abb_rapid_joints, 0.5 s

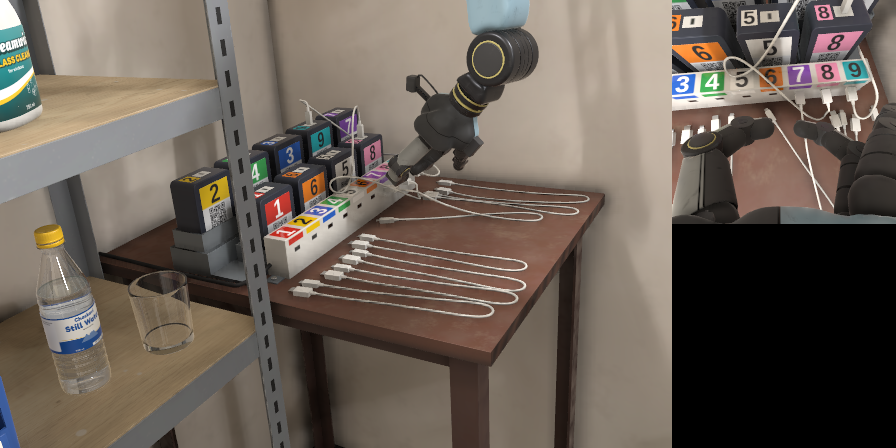R joints 35 71 2 117 -17 -49 86, 621 -290 86, 64 -14 -75, -25 -97 -3, 23, tips 0 -24 158, 30 123 158, 0 22 160, -30 125 157. Torso joints 819. Base. Camera 191 822 484, 43 -82 -37, -90 -43 -9
MoveAbsJ [35.2,71.4,2.0,117.5,-17.3,-48.8,85.9], vmax, fine, tool0;
g_MoveTo 23.2;
Set_thumb [0.0,-24.3,158.0];
Set_index [30.3,123.3,158.4];
Set_middle [0.0,22.2,160.1];
Set_ring [-30.3,125.0,156.6];
Set_torso [818.6];
Set_base [0.0,0.0,0.0];

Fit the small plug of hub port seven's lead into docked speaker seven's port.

MoveAbsJ [21.0,69.1,-3.8,115.8,0.8,-31.8,82.9], vmax, fine, tool0;
g_MoveTo 23.4;
Set_thumb [0.0,-24.8,157.8];
Set_index [30.3,125.4,156.4];
Set_middle [0.0,22.6,160.3];
Set_ring [-30.3,125.4,156.2];
Set_torso [820.9];
Set_base [-0.1,0.0,0.0];
